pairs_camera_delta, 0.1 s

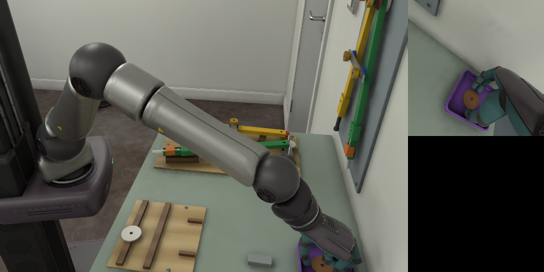R 230 242 680, 1 84 55, 99 8 -13, 43, tips 15 17 124, 24 75 125, 7 75 125, -10 42 57, -22 41 52. Base. Camera 593, -1 -84 -54

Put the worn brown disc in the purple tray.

position x=+0 y=-9 z=-6 grip=+1 thumb thumb_x=+0 thumb_y=+0 thumb_z=+0 index index_x=+0 index_y=+0 index_z=+0 middle middle_x=+0 middle_y=+0 middle_z=+0 ring ring_x=+0 ring_y=-1 ring_z=+0 little little_x=+1 little_y=+0 little_z=+0 | base forward=+0 left=+0 turn_left=+0.0
